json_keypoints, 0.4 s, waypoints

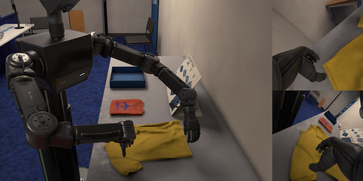R 436 -21 92, 1 1 -100, -60 80 0, 44, tips 13 11 104, 18 68 105, 3 68 105, -11 68 102, -23 70 92. L 626 226 90, 0 0 -100, -68 74 0, 44, tips 13 -11 104, 18 -67 106, 4 -68 105, -10 -68 102, -24 -70 92. Base. Camera 939 -651 808, -51 73 -46, 82 58 1
{"right": {"points": [435.0, -22.4, 211.9, 455.2, -47.0, 91.8, 416.5, 4.5, 92.0], "thumb": [12.8, 10.7, 104.4], "index": [17.7, 67.7, 105.1], "middle": [3.2, 67.9, 105.4], "ring": [-10.8, 67.7, 102.1], "little": [-22.9, 70.0, 91.8]}, "left": {"points": [626.1, 226.0, 210.4, 604.2, 250.0, 90.4, 647.8, 202.6, 90.3], "thumb": [12.9, -10.6, 104.0], "index": [17.6, -67.3, 105.6], "middle": [3.5, -67.9, 105.1], "ring": [-10.3, -68.0, 102.3], "little": [-23.6, -69.8, 91.8]}, "base": [0.0, 0.0, 0.000]}

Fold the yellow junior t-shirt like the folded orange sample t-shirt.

{"right": {"points": [468.8, -55.6, 187.7, 489.1, -81.8, 67.9, 450.1, -29.9, 67.6], "thumb": [12.6, 10.8, 104.4], "middle": [4.0, 67.8, 105.0], "little": [-23.7, 69.6, 91.4]}, "left": {"points": [649.1, 199.1, 187.6, 626.8, 222.3, 67.6, 670.7, 175.1, 67.6], "thumb": [13.0, -10.7, 104.1], "middle": [2.8, -68.1, 104.7], "ring": [-10.3, -67.6, 101.9], "little": [-23.6, -69.9, 91.8]}, "base": [0.1, 0.0, 0.000]}
